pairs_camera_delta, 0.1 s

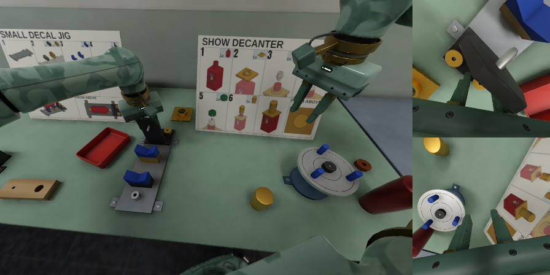R 228 -60 340, 0 63 77, -52 -66 54, 34. L -190 -31 504, 0 63 78, -89 35 -28, 34. Base. Camera 1208, 0 -64 -77

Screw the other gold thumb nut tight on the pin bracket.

R: position x=+0 y=+0 z=+0 | L: position x=+0 y=+0 z=+0 rotation rx=+0.0 ry=-9.2 rz=-11.1 grip=-17 | base forward=+0 left=+0 turn_left=+0.0
